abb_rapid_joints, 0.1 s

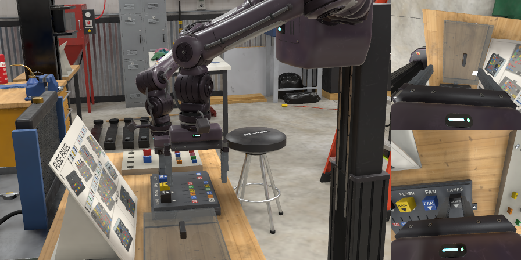R joints 64 24 -91 72 -71 -19 142, 492 -108 36, 0 0 -100, -12 -99 0, 27. L joints 102 55 -124 98 -65 4 35, 476 315 163, 0 0 -100, 99 -12 0, 110. Torso joints 937. Base. Camera 697 1353 565, -20 -94 -26, -98 22 -3
T_ROB_R: MoveAbsJ [63.8,23.7,-91.0,72.1,-70.7,-19.0,142.1], vmax, fine, tool0;
T_ROB_R: g_MoveTo 26.9;
T_ROB_L: MoveAbsJ [102.3,54.8,-124.2,97.7,-65.2,3.7,34.9], vmax, fine, tool0;
T_ROB_L: g_MoveTo 110.0;
Set_torso [937.3];
Set_base [0.0,0.0,0.0];

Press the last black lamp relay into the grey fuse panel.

T_ROB_R: MoveAbsJ [63.9,23.7,-90.9,72.0,-71.0,-18.9,142.1], vmax, fine, tool0;
T_ROB_R: g_MoveTo 38.0;
T_ROB_L: MoveAbsJ [102.3,54.9,-124.2,97.7,-65.2,3.6,34.9], vmax, fine, tool0;
Set_base [0.0,0.1,0.0];
